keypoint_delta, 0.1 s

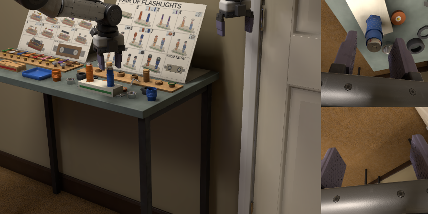R 249 402 1775, 3 100 1, 94 -3 35, 94. L -179 506 1728, 0 100 0, 92 0 40, 47. Base. Camera 609, 0 36 93, 100 1 0

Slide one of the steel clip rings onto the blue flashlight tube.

R500500500 L505484506501500495498500501 B500500500
